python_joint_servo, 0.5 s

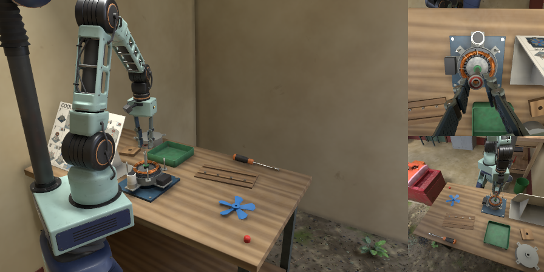R joints -33 13 11 121 -4 46 7, 316 268 195, 1 0 -100, -64 77 0, 30. Torso joints 392. Base. Camera -184 -870 742, 52 76 -39, 82 -57 0
arm.servo_j([-0.583, 0.227, 0.191, 2.104, -0.064, 0.810, 0.116])
arm.gripper.move(0.030)
torso.move(0.392)
base.move(0.000, 0.000, 0.000)

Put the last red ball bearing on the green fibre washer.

arm.servo_j([-0.587, 0.236, 0.195, 2.115, -0.060, 0.794, 0.123])
arm.gripper.move(0.020)
